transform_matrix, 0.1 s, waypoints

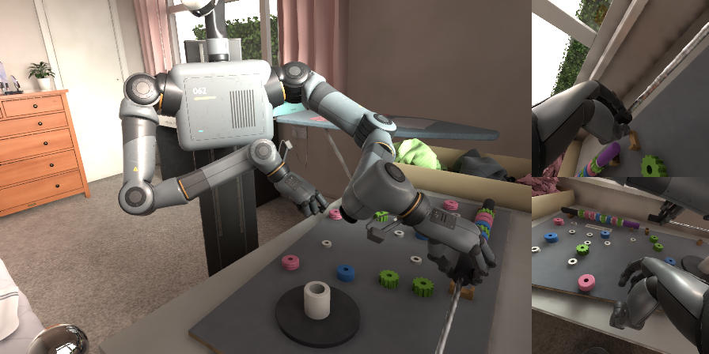R 284 197 62, -28 32 -90, 87 49 -9, 17, tips 17 23 107, 26 69 109, 6 44 75, -13 40 67. L 682 340 94, -5 37 -93, -75 -63 -21, 20, tips 16 -29 123, 25 -65 125, 6 -66 124, -14 -43 56. Base. Camera 1114 -111 489, -92 20 -34, 23 97 -5
right matrix: -0.412 0.867 -0.279 0.284 0.811 0.489 0.323 0.197 0.416 -0.094 -0.904 0.062; gripper: 0.017; thumb: 0.017 0.023 0.107; index: 0.026 0.069 0.109; middle: 0.006 0.044 0.075; ring: -0.013 0.040 0.067
left matrix: 0.662 -0.748 -0.051 0.682 -0.682 -0.629 0.374 0.340 -0.311 -0.213 -0.926 0.094; gripper: 0.020; thumb: 0.016 -0.029 0.123; index: 0.025 -0.065 0.125; middle: 0.006 -0.066 0.124; ring: -0.014 -0.043 0.056
base: 0.000 0.000 0.000

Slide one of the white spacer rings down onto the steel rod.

right matrix: -0.412 0.867 -0.279 0.284 0.811 0.489 0.323 0.196 0.416 -0.093 -0.904 0.063; gripper: 0.016; thumb: 0.017 0.024 0.107; ring: -0.013 0.041 0.067
left matrix: 0.661 -0.749 -0.043 0.682 -0.682 -0.623 0.382 0.340 -0.314 -0.223 -0.923 0.095; gripper: 0.006; thumb: 0.022 -0.070 0.102; index: 0.023 -0.042 0.116; middle: 0.006 -0.044 0.114; ring: -0.013 -0.043 0.056
base: 0.000 0.000 0.001
